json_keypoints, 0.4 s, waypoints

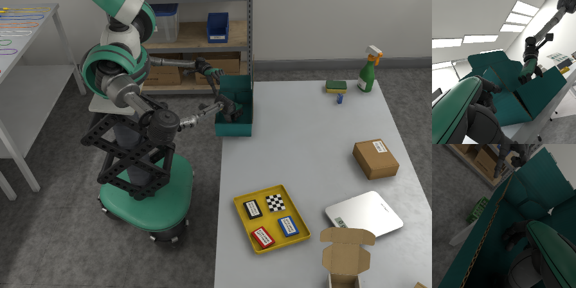R 477 -56 767, 14 0 -99, 10 99 1, 53, tips 13 15 124, 23 92 125, 6 74 124, -10 40 64, -21 39 58. L 411 162 795, 44 -71 -54, -33 43 -84, 71, tips 15 12 123, 15 -105 124, 6 -44 75, -10 -40 66, -22 -39 59. Base. Camera 534 -1372 1917, -8 71 -70, 100 5 -6
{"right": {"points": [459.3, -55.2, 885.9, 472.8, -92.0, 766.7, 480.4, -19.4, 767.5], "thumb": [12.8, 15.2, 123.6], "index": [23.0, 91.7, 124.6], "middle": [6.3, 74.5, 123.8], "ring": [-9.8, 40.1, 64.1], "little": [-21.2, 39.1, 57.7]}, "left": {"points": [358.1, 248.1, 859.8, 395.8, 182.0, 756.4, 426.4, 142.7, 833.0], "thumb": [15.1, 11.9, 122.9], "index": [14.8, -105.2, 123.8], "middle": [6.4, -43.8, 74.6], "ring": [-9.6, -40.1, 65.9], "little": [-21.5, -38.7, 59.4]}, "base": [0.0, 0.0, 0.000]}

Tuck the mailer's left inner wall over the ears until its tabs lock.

{"right": {"points": [458.8, -56.8, 870.9, 471.9, -86.5, 751.7, 477.8, -28.3, 752.2], "thumb": [15.5, 22.6, 123.3], "index": [23.2, 79.8, 125.0], "middle": [6.3, 76.2, 124.3], "ring": [-9.7, 40.1, 59.5], "little": [-20.2, 39.7, 55.0]}, "left": {"points": [404.4, 258.8, 893.7, 406.4, 179.2, 792.7, 431.0, 135.2, 870.1], "thumb": [15.2, 12.0, 122.8], "index": [15.7, -110.1, 121.8], "middle": [6.4, -43.7, 75.0], "ring": [-9.7, -41.1, 64.9], "little": [-21.3, -38.6, 59.5]}, "base": [-0.2, -0.5, 0.000]}
